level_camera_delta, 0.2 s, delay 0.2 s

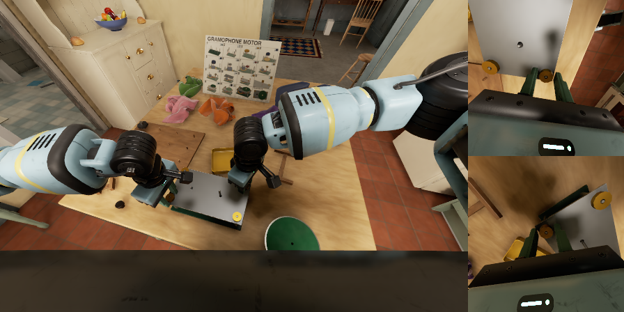R 35 445 232, 1 100 0, -57 1 -82, 33. L -194 446 192, -1 100 1, -33 0 -95, 33. Base. Head 0 52. Camera 535, 0 79 62, 100 0 0

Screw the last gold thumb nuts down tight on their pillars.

R500500500500500500467 L500500500500500500467
